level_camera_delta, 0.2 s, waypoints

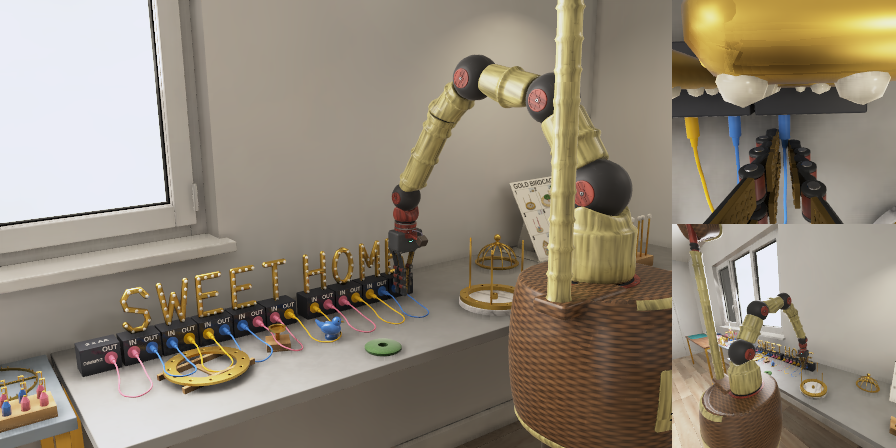R 182 626 1855, -3 100 4, 84 0 55, 8. Base. Camera 671, -1 22 97, 100 3 0

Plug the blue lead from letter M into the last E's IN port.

R496497507500500500493 B500500500
